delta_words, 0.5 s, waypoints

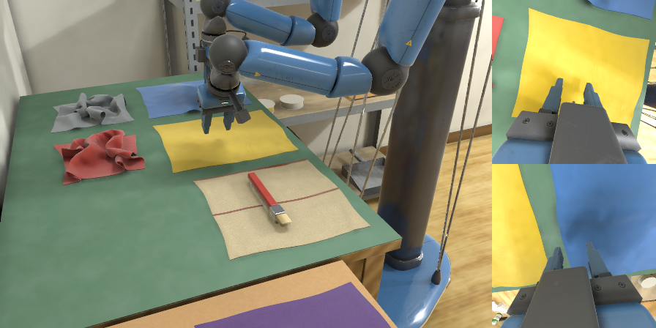R -101 456 1203, -8 100 -3, -36 0 93, 47. L -76 458 971, -17 88 44, 94 0 35, 42. Base. Camera 1312, -1 50 86, 100 2 0

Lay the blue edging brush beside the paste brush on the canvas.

R left 1 down 14 near 1 tipaway 2 tipright 4 close 3 L left 30 down 14 away 71 tipaway 6 tipleft 2 open 3 B500500500
